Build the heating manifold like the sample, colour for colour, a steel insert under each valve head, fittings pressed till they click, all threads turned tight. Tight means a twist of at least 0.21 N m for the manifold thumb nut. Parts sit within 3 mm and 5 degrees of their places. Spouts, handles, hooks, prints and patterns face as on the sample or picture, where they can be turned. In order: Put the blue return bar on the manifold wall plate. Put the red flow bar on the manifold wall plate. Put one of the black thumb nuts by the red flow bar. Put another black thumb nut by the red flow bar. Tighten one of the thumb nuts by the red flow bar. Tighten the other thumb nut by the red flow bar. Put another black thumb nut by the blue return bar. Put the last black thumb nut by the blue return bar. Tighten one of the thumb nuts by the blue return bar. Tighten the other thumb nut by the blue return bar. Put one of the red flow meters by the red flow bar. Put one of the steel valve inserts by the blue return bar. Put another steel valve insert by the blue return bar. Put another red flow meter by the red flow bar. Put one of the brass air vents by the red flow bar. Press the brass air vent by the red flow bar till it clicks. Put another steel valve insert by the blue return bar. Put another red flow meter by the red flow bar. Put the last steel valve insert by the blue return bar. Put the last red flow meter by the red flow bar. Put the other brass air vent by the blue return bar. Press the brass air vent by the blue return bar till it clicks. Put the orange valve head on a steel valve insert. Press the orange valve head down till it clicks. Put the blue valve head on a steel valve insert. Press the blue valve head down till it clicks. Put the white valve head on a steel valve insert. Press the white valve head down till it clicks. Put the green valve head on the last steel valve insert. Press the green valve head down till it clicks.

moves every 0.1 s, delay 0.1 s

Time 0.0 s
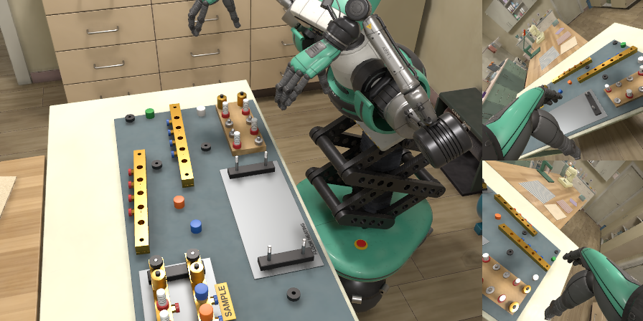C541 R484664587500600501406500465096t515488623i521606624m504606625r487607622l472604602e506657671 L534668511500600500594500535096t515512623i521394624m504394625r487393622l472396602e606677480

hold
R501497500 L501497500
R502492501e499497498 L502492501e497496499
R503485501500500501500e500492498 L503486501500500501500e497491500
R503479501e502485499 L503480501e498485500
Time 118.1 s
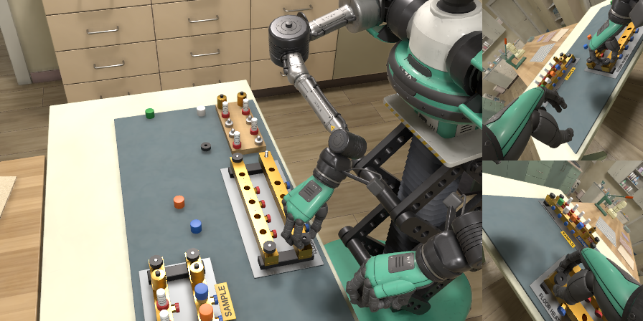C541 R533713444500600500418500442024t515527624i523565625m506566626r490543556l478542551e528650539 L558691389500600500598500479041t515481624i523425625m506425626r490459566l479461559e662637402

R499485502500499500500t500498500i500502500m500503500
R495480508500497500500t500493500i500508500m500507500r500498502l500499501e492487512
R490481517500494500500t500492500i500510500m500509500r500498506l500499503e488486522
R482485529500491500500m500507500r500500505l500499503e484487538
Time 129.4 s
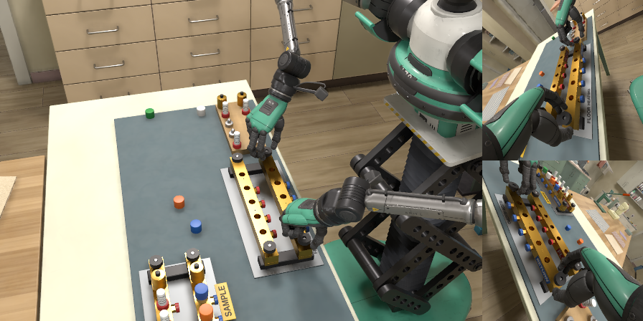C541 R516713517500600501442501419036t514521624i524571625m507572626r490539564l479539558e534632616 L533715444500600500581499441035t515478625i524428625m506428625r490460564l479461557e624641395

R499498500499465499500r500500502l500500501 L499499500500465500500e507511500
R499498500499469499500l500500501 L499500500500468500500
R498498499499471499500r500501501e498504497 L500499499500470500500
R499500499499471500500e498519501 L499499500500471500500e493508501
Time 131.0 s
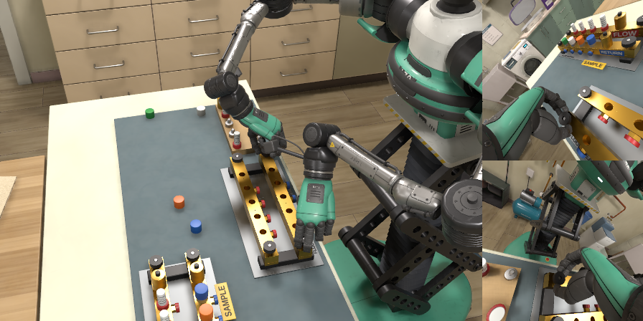C541 R515713516501600499599499486022t515528625i524566625m507563626r490540566l478539559e521642589 L532714444500600500516500599023t515474624i524436626m506435625r490460566l479461559e594659407

R499500501t501509497i499497499m500495497r500500498l501501499 Lm500505500
Rt501514496i499492498m499491497r500500497l501501497 Lt500493499i499504499m500501499
R500500501500511501500t501514496i499492498m499490496 L500500501500511499500t500488497i499506498m500502498r500500498l500500498
R500500501500534501500i499492498r500500497l501500497e509498530 L500500501500534500500t501487497i499507498m500504498r500500497l501500497e522485484
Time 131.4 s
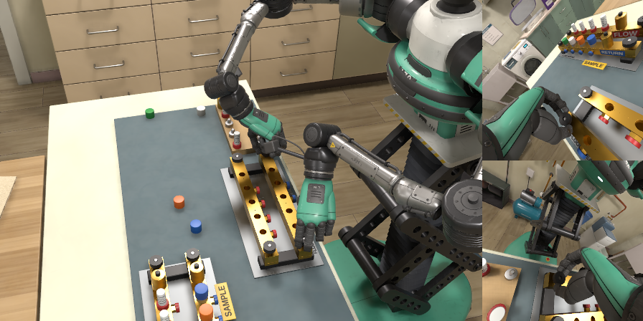C541 R515713516500600500599500486020t515530624i524566625m506563626r490540564l479539558e521642589 L532714444500600500516500599022t515474625i524437626m506437626r490460566l479461559e594659407

R500500501500554501500t502514496r500500497l500500498 L500500500500554501500
R500500502500563501500l500500498e521493552 L501499500500562501500i499507498m500505498r500500497l501499497
R501500501500562501500r500500497l500500498 L500499500500561501500t501487496i499508498m500505498r500500497
R501500501500556500500 L500500500500555501500t501485496m500506498l500500498
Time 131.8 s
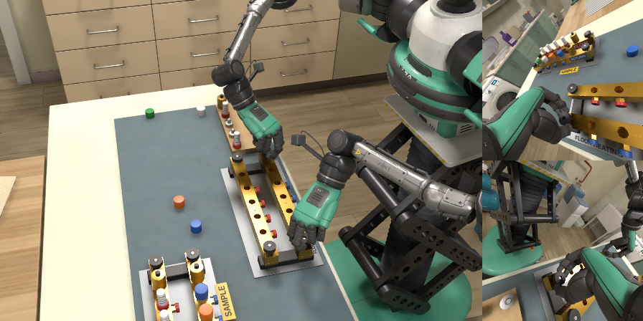C541 R515713517499600500573501431019t514530624i524566625m506562625r490540561l479540555e526641604 L532714444500600500571500571020t516473624i524437626m506437625r491460563l479461556e607652399

R501500501499551500500m500492497r500501497l500501498e519489529 L500499500501550501500i498509497r500500497l500500498e539485492
R501500500499546501500 L500499500501544501500m500506497l500500498
R501500500500541501500 L500500500501540500500t500485496r499499497l500499498e518486497
R501500500500538500500t504514496r499501498l500501499e508500510 L500500500500537500500
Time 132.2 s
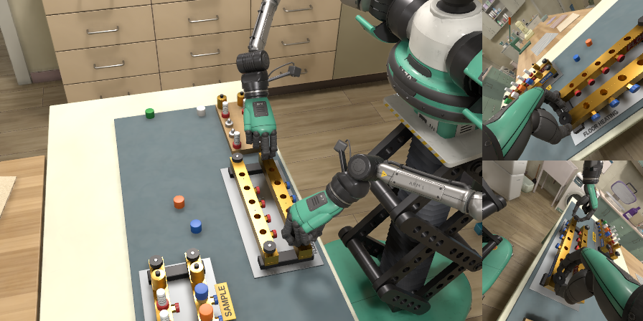C541 R515713517500600500502500400019t514530624i524565625m506562625r490541558l479541552e535636617 L533715444500600500600500501020t516472624i523437626m506437625r491460559l479460553e624645395

R501500500500537500500 L500499500501537500500
R501500499500539501500 L500500500501538501500r500499499l500499499
R501500499500540502500r500502499l500501499 L500500500501539501500
R501499499499541502500 L500500500500540501500
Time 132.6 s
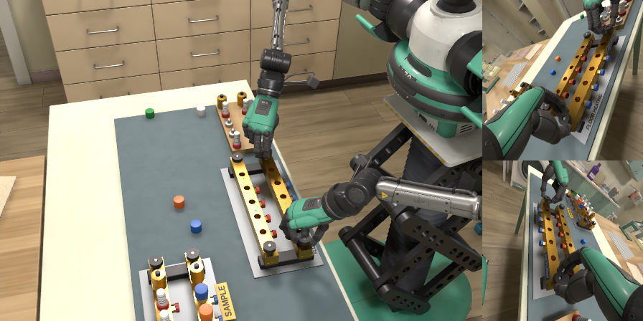C541 R515713517501600501452501412019t514529624i524565625m506562625r490542556l478541551e536639619 L533715444501600500587499451020t515472624i523438625m506437624r490459557l478459552e625643395

R501499498499544501500 L500499500500543501500r500499499
R500499498500547501500e480510472 L500499500500547501500
R500499498500551501500 L500499500501552500500e466505506
R500499497500557501500e473513448 L500499500501557500500r500498499
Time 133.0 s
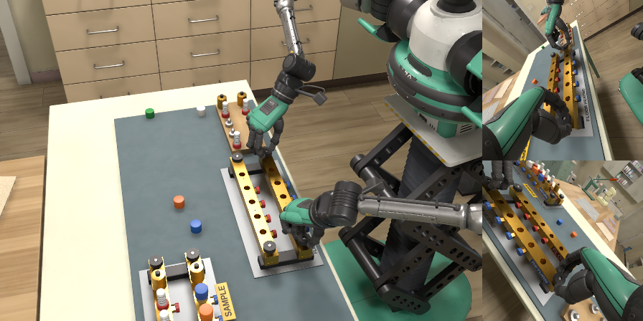C541 R515713517500600500410500456019t514529624i524565625m506561625r490543556l478542551e529644609 L533715444500600499544499410020t515472624i523437625m507437624r490458556l478458551e615645396

R500500497500562501500 L499499501500562501500
R500500497501564501500e480517438 L499499501500564501500t501487497i499508498m499505499
R501500498501564500500t503509498i500498499m500497499e484502439 L500500501500564501500t501493498i500504499m500503499r499500500
R500499498501564500500t501501500i500501500m500499500e489496446 L500500501500564500500t500499500i500501500m500499500r500501500
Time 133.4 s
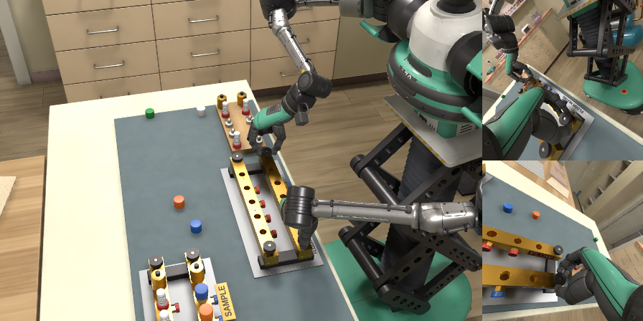C541 R516714517500600499408500539019t512529624i523564625m506562625r490543556l478542551e521649587 L533715444500600500461500408020t516473625i524438625m506437625r490457556l478458551e595648404

R500499498501541500500t501499500i500501500m500501500 L500500501500542500500t499500500i500499500
R500500498501495500500t502498500i500502500e499492498 L499500500499496499500t499501500i500498500m500497500
R500500499500456500500t502498500i500502500m500501499 L500500499499456499500t499501500i499498500m500497500
R501499500500439500500t501498500i500503500m500502499e505476541 L501499499499438499500t500502500i499498500m500496500e546497475
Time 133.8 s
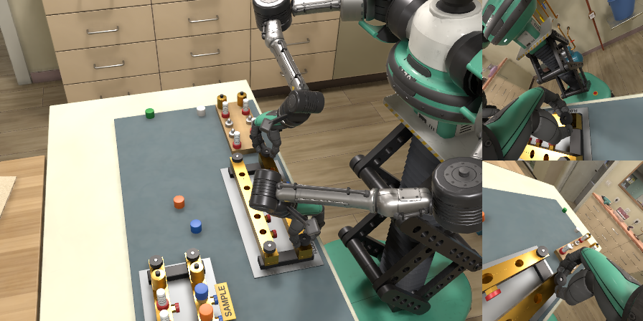C541 R515714517500600499429500571023t512527624i523565625m506564626r490543556l478542551e520647580 L532715445500600501429501430023t515474625i524436626m506436625r490458556l478458551e589648408

R502499500500437499500t502495500i500506500m500508499r500499502l500499501 L501500499499436500500t500505499i499492499m500494500r500502502l500501502
R502500501501436499500t502495500i500504501m500508500r500498506l501497503e517480556 L500500499500436500500t500504500i500493500r500502506l500501503
R501500502500439500500t502497500i500503500m500506500r500499504l501498506 L500500500500438500500m500496501r500501505
R501499502500445500500i500501500r500497504l500499504 L501499500500444500500i501499500r500500503l501501505
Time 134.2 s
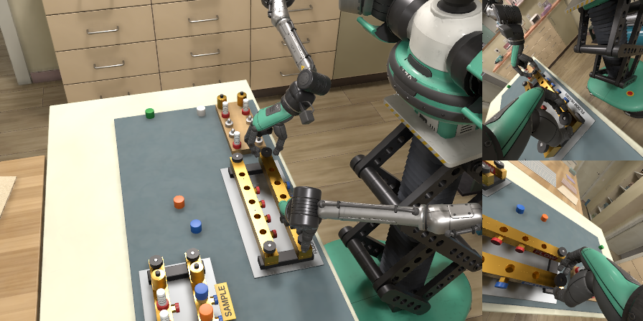C541 R516714517500600501402500482035t515521624i524571625m506572625r490541559l478540553e526637604 L532715444501600500517499401035t515479624i523428625m506429625r490460559l478459553e613646397

R501499501499450499500i500501500r500498504l500500502e523490539 L501499501500450501500t500499500r500500502e535489493
R500500500500454499500l500500502 L501500500500454501500t500499500r500500502l500501504
R499500500500457499500 L500500500500458501500l500501502
R499500500500459499500r500500502 L500500501501460500500r500500502l500500502
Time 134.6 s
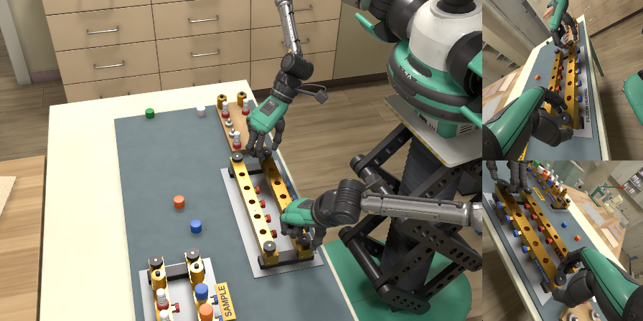C541 R516713517500600501435500424036t515521624i524572625m506573625r490539564l478540557e534633616 L533715444501600499576499435035t515478625i524428625m506428625r490459563l478461558e624643395

R500499500499462499500l500500502e502481500 L500499501501462500500r500500502e510507500
R499499500499467499500r500501501 L500499500500466500500
R498499500499470499500r500501501e498497497 L500499499500469500500r500500502
R499500500500470499500l501499501e498515500 L499499500500470500500
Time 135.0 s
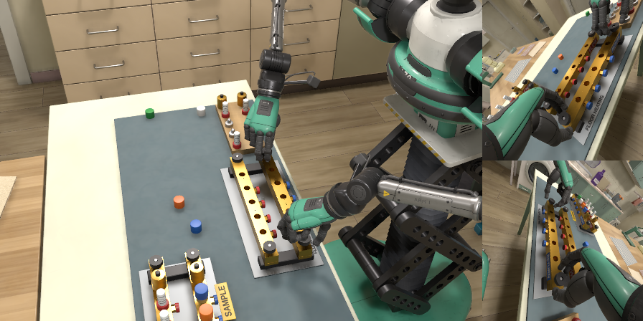C541 R516713517500600500475500403036t515521624i524572625m506573625r490539565l478540559e534628615 L533715445501600500596499474035t515478625i524428625m506428625r490459565l478461560e626645395

R500501501500468499500e497527499 L499500500500468500500
R500499500500461499500e495530496 L498498500499462500500
R500500500499456499500 L500501500500456500500
R500499500499449499500 L500500501500450500500
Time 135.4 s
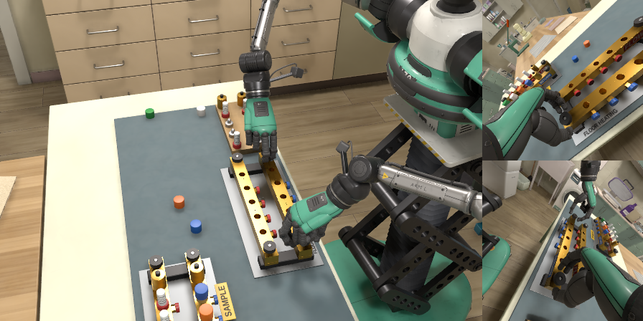C541 R515713517500600501528501404036t515521624i524572625m506573625r490540566l479539560e531639613 L533714444500600500596500527035t515478625i524428625m506428625r490460566l479461560e619649396

R499499499499443500500 L500501500500443499500
R500500499499438499500t500505500i500495500m501496500 L500500500500438499500t500494500i500505500m500505500
R499500499500436499500e479505446 L500500500500437498500e446520527
R499500499500449500500 L500500501499450498500t500494500i500505500m500506500e458511523
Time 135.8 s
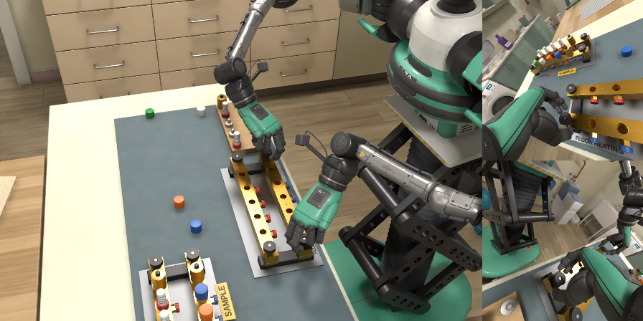C541 R515713517500600499582500443035t515522624i524571625m506572625r490540566l479539560e525643601 L532714444499600501558500581033t515477625i524429625m506429626r490460566l479461560e604655401

R499499499501472501500t500504500i500495500m500496500 L500499501499473498500t500495500i500505500m500506500
Rm500496500 Lt500499500i500505500m500506500
Rt500503500i500501500m500496500 Li500505500m500501499
R500500501t500501500m500496500 Lt501497499i500501500m500502499
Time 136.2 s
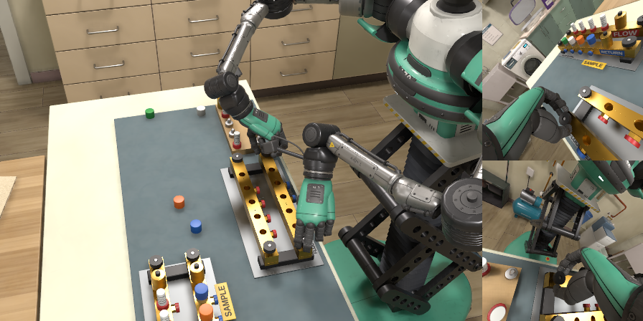C541 R515713516500600500599500486024t515527624i524566626m507566625r490540566l479539560e521643589 L532714444500600500516500599022t515473625i524436626m506436626r490460566l479461560e594658407

R500500501500500500500t500499500i500501500m500496501 L500500501500500500500t501490498i499503499m500504498r500500499l500500499
Rt500503499i500496499m500499499 Lt501486496i499505498m500507498r500500497l501500497
R500500501500513500500t501508498i500494499m499498498r500500497l500500498 L500500500500513500500
R500501501500537501500t501509498i499494499m499497498l501500497 L500500500500537500500i499506498r500500497
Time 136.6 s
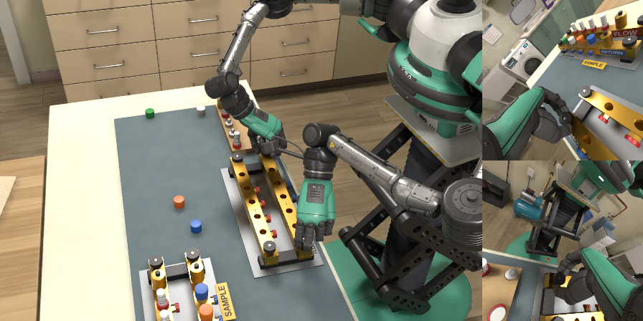C541 R515713516500600500599500485023t515528624i524566625m507565625r490540566l479539560e522643591 L532714444500600500517500599020t515471624i524436625m507436625r490460564l479460558e595658407

R500500501500556501500t501509498r500500497e516497547 L500500500500555501500r500500497l500500498e542479475
R500500501500563500500t501509498i499495499m500495499r500500497l501501497 L501500500500562501500t501486497l500500498
R500500500500561500500t502511497i499494498r500500497e522492544 L501500500500560501500t501484496i499506498m499507497r499500497l500500498
R500500500500555500500t502513497i499493498m500494498r500500497l500500498 L500500500500555501500t501483495i499508498m499508497r499500497l500499498
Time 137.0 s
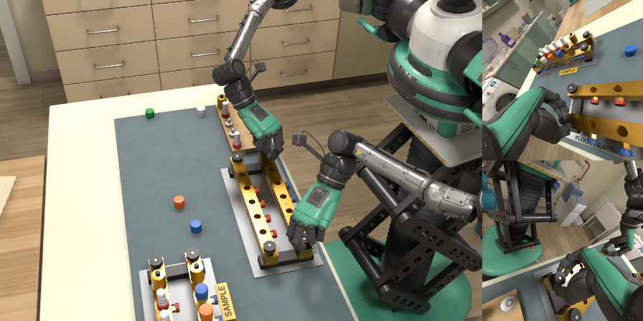C541 R515713517500600500563500422021t514529624i524565625m506565625r490540562l479539556e529641609 L532715444500600500579500561020t515471624i524436625m507437625r491460561l479460555e613650397

R500500500500550501500t503514496i499493498r500500497l500500498 L500500500501549500500l500499498
R500500500500545501500l500500498e514488520 L500500500501544500500r500499497l500499498e527486495
R501500499500541501500t502515496i499492498m500494498r500501497l500501498 L500500500501540500500l500499498
R501500499500538501500l500501498 L500500500501538501500
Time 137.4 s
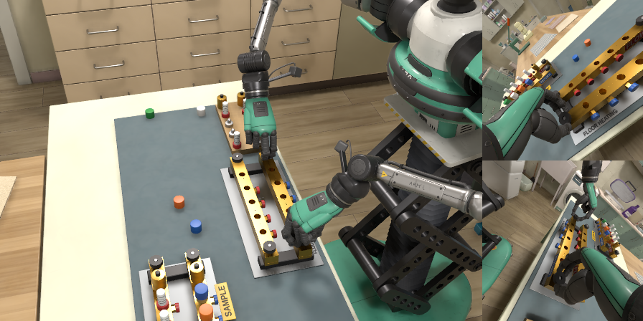C541 R515713517500600501507501400020t515529624i524565625m506564625r490540559l479540554e534638616 L533715445501600499600499506019t515471624i524436625m506437625r490460558l478459553e623646395

R501500499500538501500 L500500500501538501500
R500500499500540501500 L500500500500539500500r500498499l500499499
R500500499499541501500t504516495r499501499l500501499 L500500500500539500500
R499500499499542501500 L500500500500541500500
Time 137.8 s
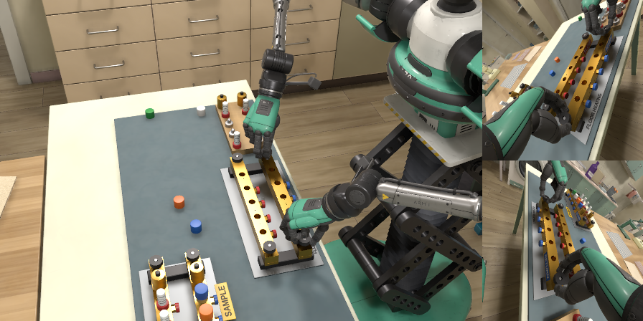C541 R516713517500600501456501410020t513529624i524563625m506564625r491541557l479541552e536638619 L533715444501600500589499455019t515471624i525436625m505437625r490459557l478458552e625643395

R499500499500545501500 L500500500501544501500e480502502
R499499498500548501500t504516496r500502499 L500500501501548501500
R499500498500553501500e475514457 L499500501501553501500
R499500498501559500500 L500500501500558500500
